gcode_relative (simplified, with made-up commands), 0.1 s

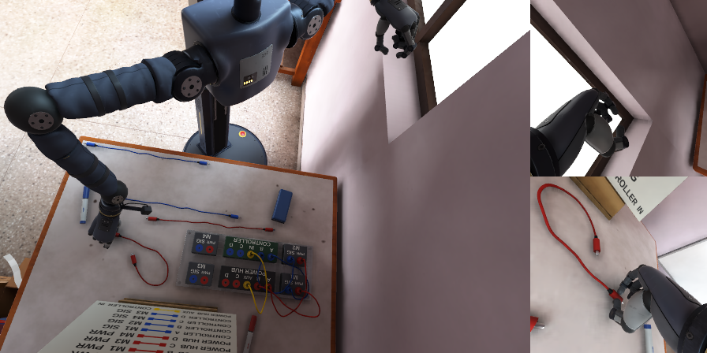R 202 -637 3, -16 -12 -98, 60 -80 -1, 3, tips 19 33 107, 18 57 108, 7 46 63, -10 43 55, -22 42 50. L 386 212 537, 50 0 -87, -87 0 -50, 12, tips 17 -28 106, 17 -66 108, 6 -43 74, -10 -40 66, -21 -39 60. Base. Camera 552 -450 1044, -19 34 -92, 62 77 16

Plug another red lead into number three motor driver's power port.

T1 G91 G1 X-0.1 Y0.0 Z-0.4 A0.0 B0.0 C0.0 S0.0
T1 M100 (thumb) -0.5 -7.5 4.0
T1 M100 (index) -1.0 6.0 3.0
T2 G91 G1 X0.0 Y0.0 Z0.0 A0.0 B0.0 C0.0 S12.2
